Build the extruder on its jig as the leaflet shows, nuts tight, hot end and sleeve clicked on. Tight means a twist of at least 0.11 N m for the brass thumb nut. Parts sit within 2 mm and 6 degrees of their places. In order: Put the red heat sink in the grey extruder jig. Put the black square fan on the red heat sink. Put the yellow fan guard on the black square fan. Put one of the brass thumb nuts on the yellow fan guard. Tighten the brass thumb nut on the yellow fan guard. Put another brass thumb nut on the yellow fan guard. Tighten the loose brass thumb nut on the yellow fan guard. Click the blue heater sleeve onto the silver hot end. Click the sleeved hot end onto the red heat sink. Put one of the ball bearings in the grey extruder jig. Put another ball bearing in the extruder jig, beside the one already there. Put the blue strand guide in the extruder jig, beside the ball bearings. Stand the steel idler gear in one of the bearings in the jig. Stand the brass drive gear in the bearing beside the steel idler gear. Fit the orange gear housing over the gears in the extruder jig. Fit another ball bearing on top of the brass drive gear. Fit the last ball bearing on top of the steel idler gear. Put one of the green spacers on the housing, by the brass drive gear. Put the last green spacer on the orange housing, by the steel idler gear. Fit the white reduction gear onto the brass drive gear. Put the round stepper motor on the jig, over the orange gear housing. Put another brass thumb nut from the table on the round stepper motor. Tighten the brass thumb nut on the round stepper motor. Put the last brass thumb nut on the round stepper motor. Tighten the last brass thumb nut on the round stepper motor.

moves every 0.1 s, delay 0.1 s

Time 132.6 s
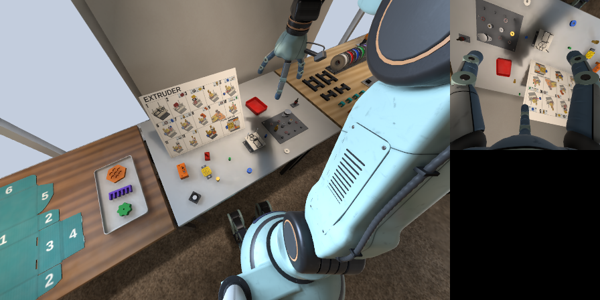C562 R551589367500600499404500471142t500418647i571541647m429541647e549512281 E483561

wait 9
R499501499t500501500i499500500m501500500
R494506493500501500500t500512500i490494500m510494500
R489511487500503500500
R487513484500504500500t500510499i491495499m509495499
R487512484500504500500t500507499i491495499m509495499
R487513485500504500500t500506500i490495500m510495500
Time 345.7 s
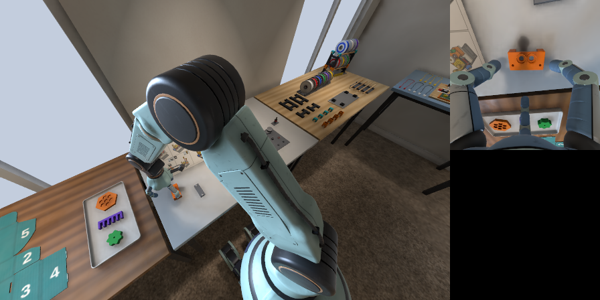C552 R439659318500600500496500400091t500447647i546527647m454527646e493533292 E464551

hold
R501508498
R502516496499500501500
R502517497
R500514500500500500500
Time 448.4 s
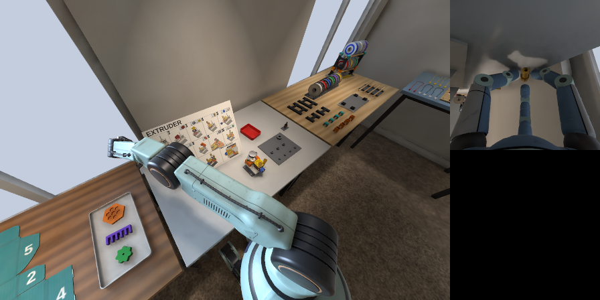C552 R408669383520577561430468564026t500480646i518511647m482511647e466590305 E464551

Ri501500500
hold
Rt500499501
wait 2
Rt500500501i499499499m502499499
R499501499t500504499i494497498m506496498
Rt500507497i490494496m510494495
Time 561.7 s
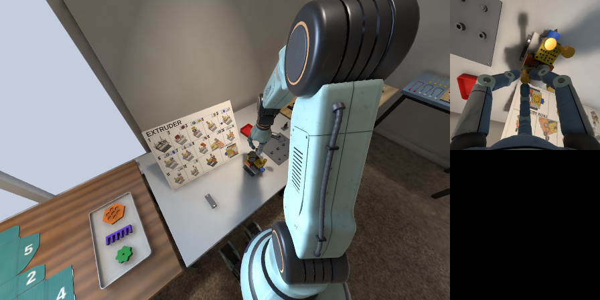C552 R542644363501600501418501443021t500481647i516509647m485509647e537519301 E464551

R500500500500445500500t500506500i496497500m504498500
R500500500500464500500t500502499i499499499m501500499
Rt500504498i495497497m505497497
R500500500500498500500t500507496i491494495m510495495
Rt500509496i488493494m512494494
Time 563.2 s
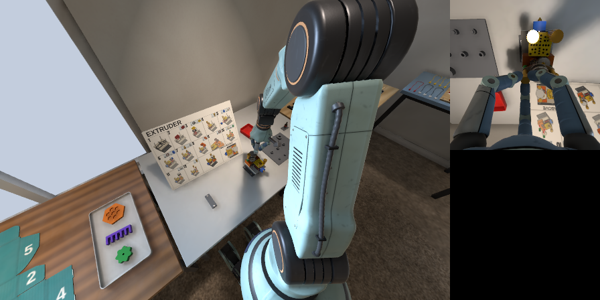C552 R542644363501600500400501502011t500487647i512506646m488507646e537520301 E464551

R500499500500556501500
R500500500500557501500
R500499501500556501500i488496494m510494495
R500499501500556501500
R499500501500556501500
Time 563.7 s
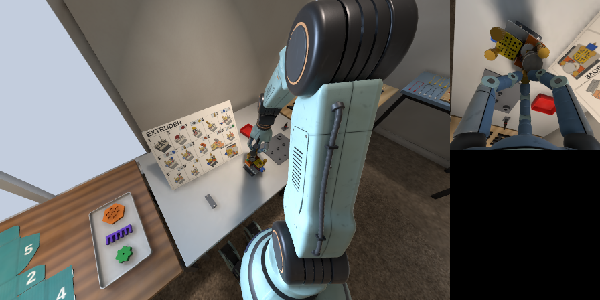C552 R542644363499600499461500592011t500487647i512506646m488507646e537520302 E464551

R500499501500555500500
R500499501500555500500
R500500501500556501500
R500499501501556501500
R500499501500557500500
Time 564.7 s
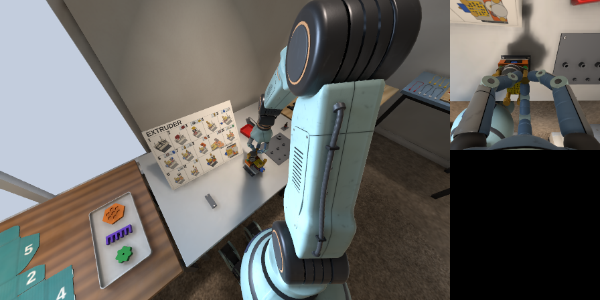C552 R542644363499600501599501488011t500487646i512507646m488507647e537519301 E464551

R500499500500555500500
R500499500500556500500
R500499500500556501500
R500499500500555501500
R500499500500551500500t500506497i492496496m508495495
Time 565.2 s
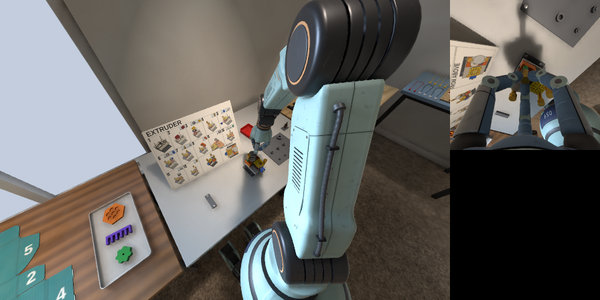C552 R542644363500600501540501408011t500487646i512507646m488507647e537519301 E464551

R500499500500529500500t500502499i497499499m503498499
R500499500500504500500t500499500i501501500m499500500
R500499500500474500500t500497500i502502500m497501500
R500500500500452499500t500496500i503502500m497502500
R500500500500442499500
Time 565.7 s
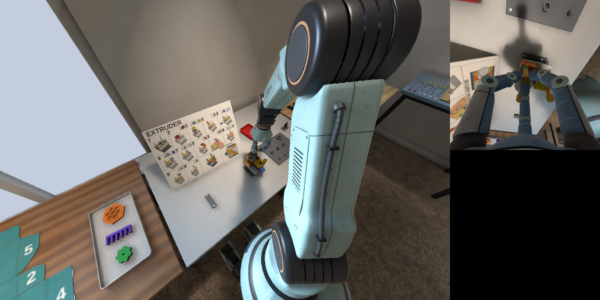C552 R542644363500600501551501414017t500484647i514509647m485508647e537519301 E464551

R500500500500441500500i501500500
R500500500500441500500t500499500
R501500500500441499500
R500500500500441499500
R500500500500440500500i501500500
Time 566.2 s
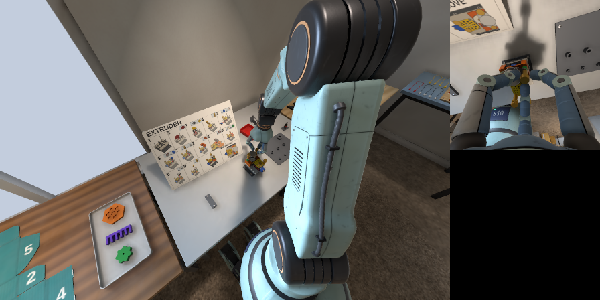C552 R542644363499600501600500508020t500482647i515509647m484509647e537519301 E464551

R500500500500441500500
R501500500500441499500
R500500500500440499500
R500500500500441500500
R500500500500440500500
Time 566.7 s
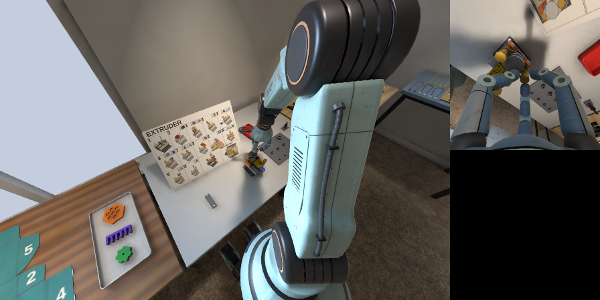C552 R542644363499600500548500588021t500482647i516509647m484509647e537519301 E464551

R500500500500440499500
R500500500500441499500
R500500500500441499500
R500500500500441499500
R499500500500441499500
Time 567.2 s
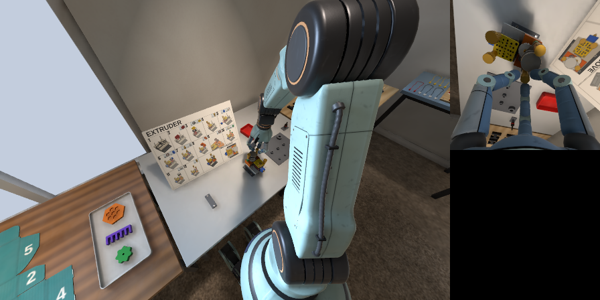C552 R542644363500600500433500574021t500482647i516509647m484509647e537519301 E464551

R500500500500441499500
R500500500500440499500
R500500500500441499500
R500500500500440499500
R500500500499440499500
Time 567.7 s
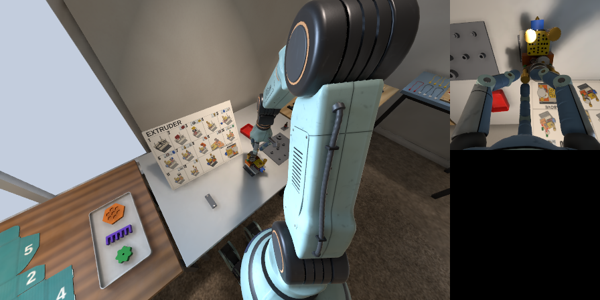C552 R542644363501600501404501473021t500482647i516509647m484509647e537519301 E464551

R500500500499441499500t500505500i495497500m505497500
R500500500500441500500
R500500500500445500500t500505500i495497500m505497500
R500500500500465500500t500501500i498499499m502499499
R500500500500487500500t500504498i494497497m507497496
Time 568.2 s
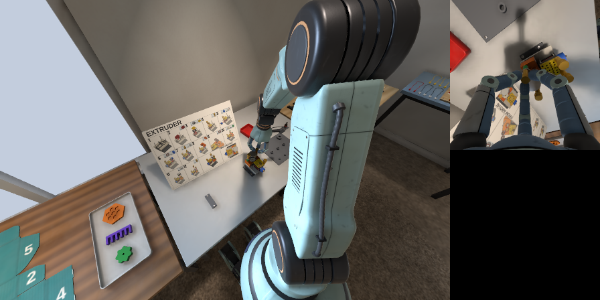C552 R542644363500600501466501406014t500486647i513508648m487507648e537519301 E464551

Rt500507496i491494494m511495494
R500500500t500509495i488492493m513494493
Rt500510494i486491491m516493491
Rt500516491i479486486m523488485
R500500500500504500500t500519489i475484482m527486481
R500499500500523500500t500519489
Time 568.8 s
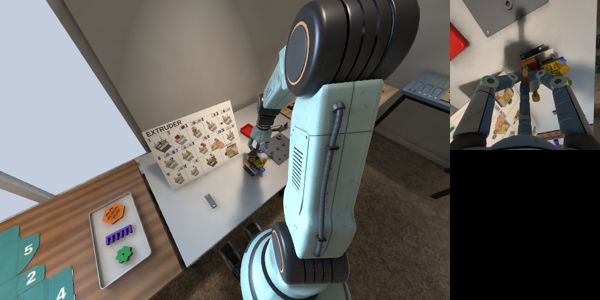C552 R542644363500600501466501406010t500487646i512507646m489506646e537519301 E464551

R500499500500544500500i475485482
R500499500500554500500
R500499500500557500500
R500499500500555501500
R500499500501555501500
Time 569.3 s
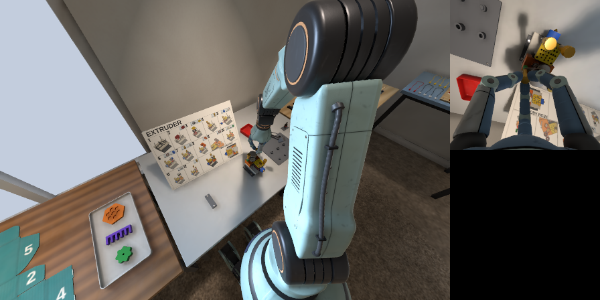C552 R542644363501600500404501472010t500487646i512506646m489506646e537520301 E464551

R500499500500556500500
R500499500500557500500
R500499500500556501500
R500499500500555501500
R500499500500557501500
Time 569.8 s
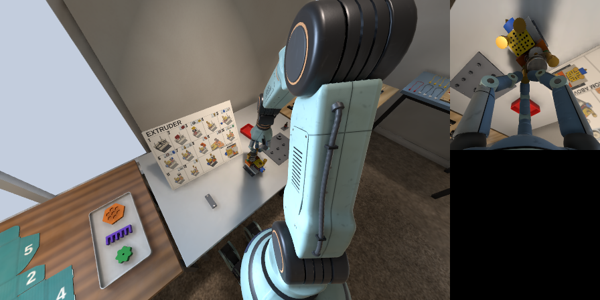C552 R542644363500600499428500570010t500487646i512506646m489506646e537520302 E464551

R500499500500553501500
R500499500500543501500
R499499500500530500500
R499499500500524500500
R499499500500523500500
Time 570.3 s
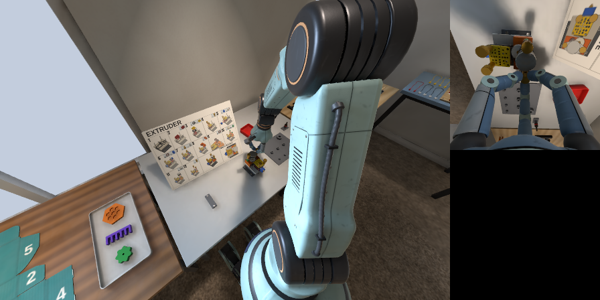C552 R542644363499600500493500600010t500487646i512506646m489506646e537520302 E464551

R499499501500523500500
R499499501500523500500
R500499500501523501500
R500499501501523501500
R499499501500523500500
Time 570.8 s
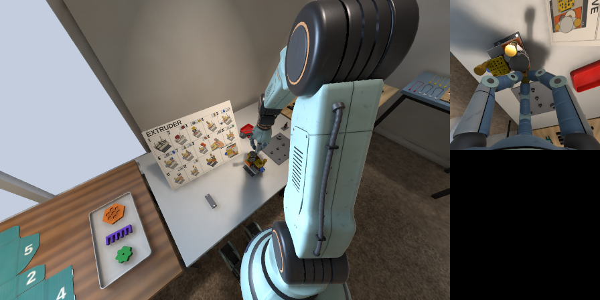C552 R542644363499600500536500593010t500487646i512505646m490507646e537520302 E464551

R499499501500523500500
R499499501500523500500
R499499501500523500500i473487481m525485481
R499499501500523500500
R499499501501523500500
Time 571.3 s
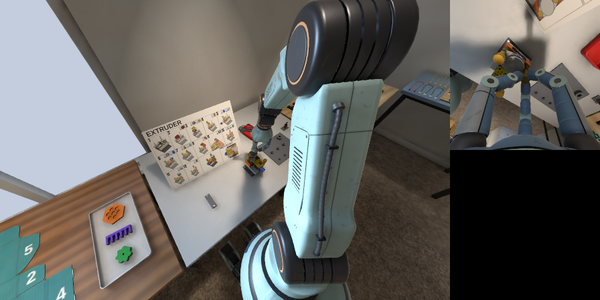C552 R542644363499600500572501570010t500487646i513505646m490507646e537520302 E464551

R499499501501523501500
R500499501500523501500
R500499502500524500500i473489481m524484481
R499499502500522500500
R499499502501516500500
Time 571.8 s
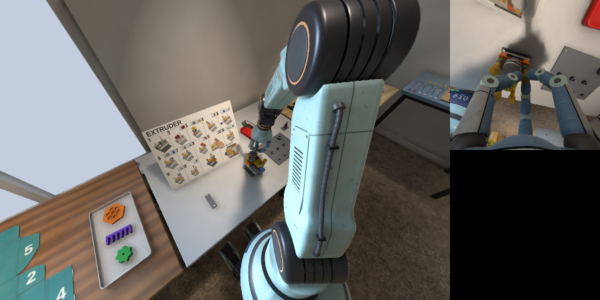C552 R542644363499600500594501533010t500487646i513504646m491508646e537519302 E464551

R500499502501511500500i471490481m522482482
R500499502500508500500
R500499502500508500500i471492481m522481481
R500499501500508500500
R500499501501508500500
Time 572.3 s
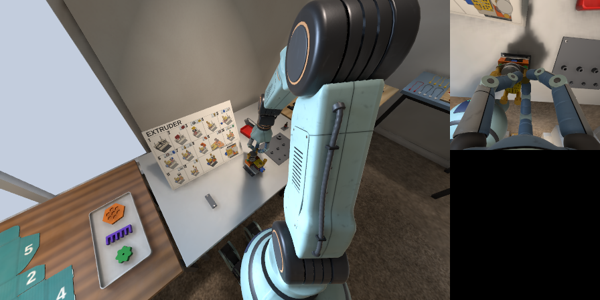C552 R542644363499600501599501516010t500488646i513503646m491508646e537519301 E464551

R500499501501514500500i470494481m522480481
R500499501500519500500
R500499501500516500500
R500499501500511500500t501519489i469495481m520478481
R500499501500508500500
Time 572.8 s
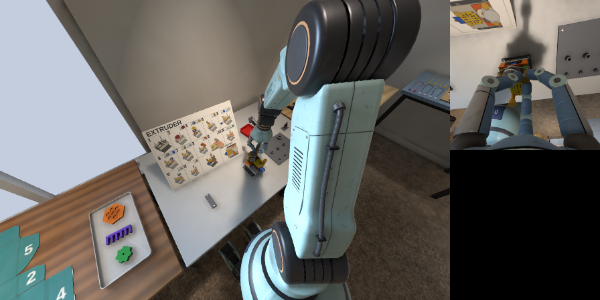C552 R542644363499600501600501490010t500488646i513503646m491509646e537519301 E464551

R501499501500507500500
R501499501501508500500t501519489i469496481m519476481
R500499501501508500500
R500499501500508500500t501519489i468497481m519475481
R501499501500508500500
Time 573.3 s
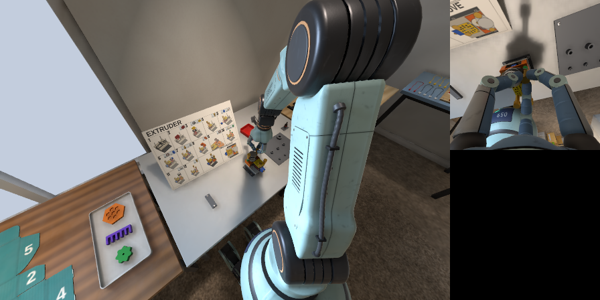C552 R542644363499600501597501478010t500488646i513503646m491509646e537519301 E464551

R501499501500508500500
R500499501500507500500t501519489i468498481m519475481
R500499501500507500500
R500500500500498500500t501519489i468498480m518474480
Rt501519489i468498480m518473480
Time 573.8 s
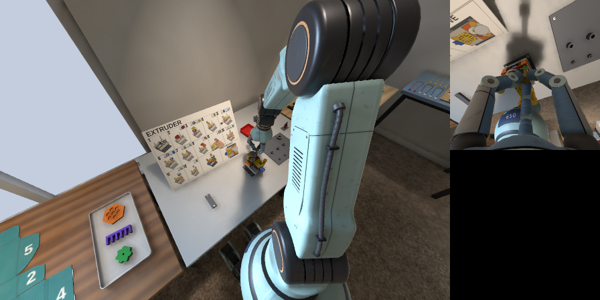C552 R542644363499600501595501468010t500488646i512505646m490509646e537519301 E464551

Rt501519489
Rt501519489
Rt501519489i469497481
R500500500500497500500t501511494i481498490m512484490
R500500500500490500500t500501499i498499499m501499499
R500500500500487500500t500498500i502500500m499501500
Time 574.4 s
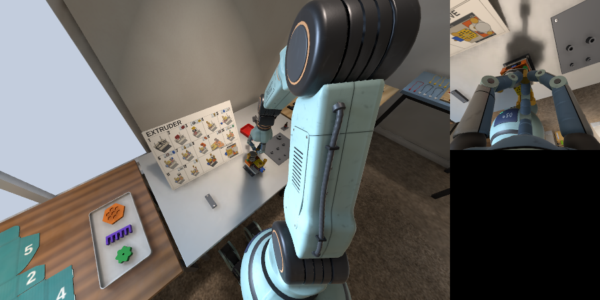C552 R542644363499600501597501474010t500487646i512506646m489508647e537519301 E464551

Rt500496500i503502500m497502500
Rt500495500i504503500m495502500
Rt500495501i504503500m494502500
Rt500497500m496501500
Rt500499500i501501500m498500500
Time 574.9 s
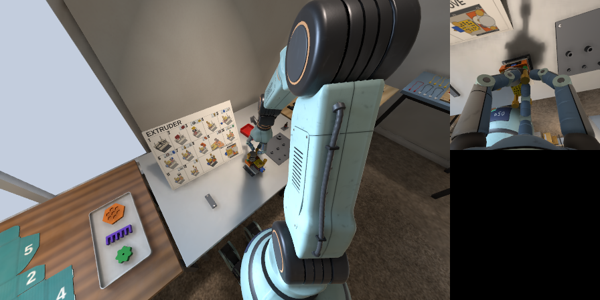C552 R542644363499600501599501483021t500481646i516509646m485510647e537519301 E464551

hold
R500493500t500489500i509506500m491505500
R500479499t500487500i511507500m489506500
R497469493
R492468480
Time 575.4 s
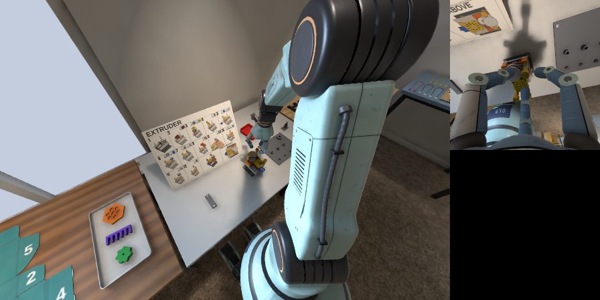C552 R541636362499600501599501483046t500469646i527515647m474516647e537516295 E464551

R487473469
R484481461
R483486458
R482488457
R483490460
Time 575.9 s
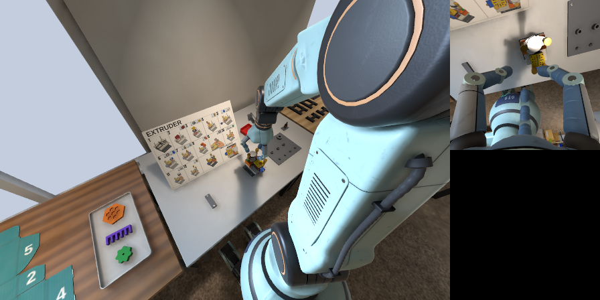C552 R533626342499600502599501483050t500467646i528516647m472517647e537509272 E464551

R486492467
R491494478
R496497490
hold
hold
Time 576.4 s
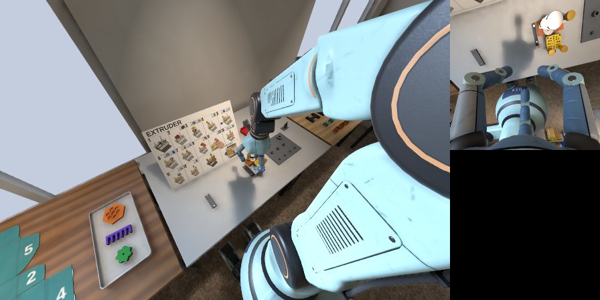C552 R529623331499600501599501483050t500467646i528516647m472517647e538508261 E464551

hold
hold
hold
hold
hold
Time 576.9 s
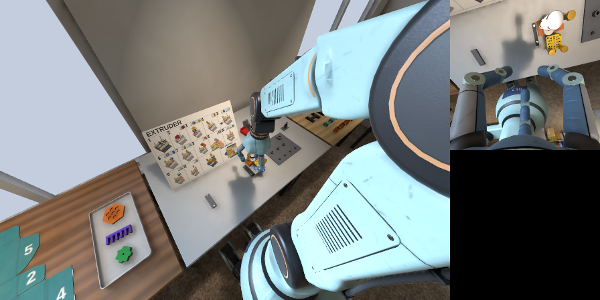C552 R529623332499600501599501483050t500467646i528516647m472517647e538508261 E464551

hold
hold
hold
hold
hold
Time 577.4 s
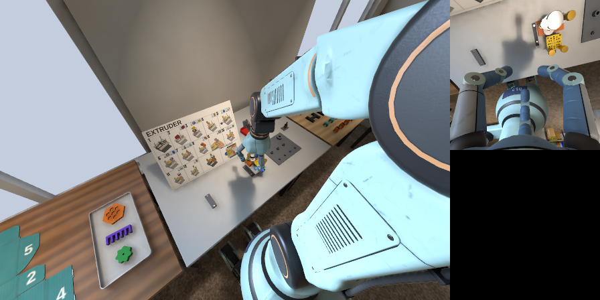C552 R529623332499600501599501483050t500467646i528516647m472517647e538508262 E464551

done
